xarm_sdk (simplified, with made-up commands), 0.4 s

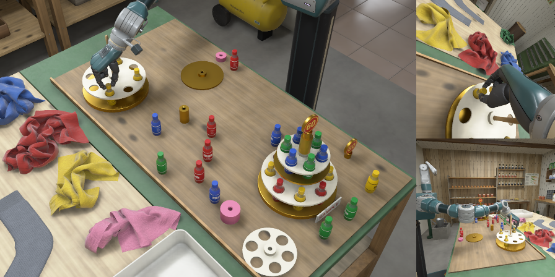R 730 -306 110, 0 0 -100, 91 -41 0, 5, tips 15 32 125, 15 61 126, 7 44 65, -10 42 58, -21 41 53. Base. Camera 1490 715 1193, -53 -42 -74, -62 78 0
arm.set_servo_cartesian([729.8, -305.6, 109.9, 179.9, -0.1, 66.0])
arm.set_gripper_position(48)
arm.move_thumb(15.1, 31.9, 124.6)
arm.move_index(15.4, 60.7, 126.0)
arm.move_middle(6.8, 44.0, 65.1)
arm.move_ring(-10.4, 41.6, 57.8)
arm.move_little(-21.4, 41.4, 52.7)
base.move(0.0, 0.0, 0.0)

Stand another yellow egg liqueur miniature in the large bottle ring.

arm.set_servo_cartesian([729.5, -306.3, 109.1, 179.9, -0.1, 65.9])
arm.set_gripper_position(101)
arm.move_thumb(15.2, 27.2, 124.8)
arm.move_index(15.4, 64.7, 126.1)
arm.move_middle(6.7, 44.1, 65.1)
arm.move_ring(-10.6, 41.9, 57.5)
arm.move_little(-21.0, 41.3, 52.7)
